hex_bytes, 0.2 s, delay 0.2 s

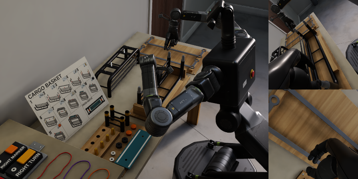R 211 1078 1891, -37 63 -69, 30 78 56, 14, tips 15 32 125, 24 62 126, 6 61 125, -10 40 66, -21 39 59. L 116 989 1344, 0 100 0, -39 0 -92, 16, tips 16 -26 125, 15 -69 126, 6 -44 74, -10 -40 66, -21 -39 60. Base. Camera 1180, 0 60 80, 100 0 0

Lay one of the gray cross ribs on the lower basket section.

80688F874800800800DA18008008008008008008008008008008008008008008007B984D7567FF80481DD5E800800800800800800800800800800800800800800800800800800
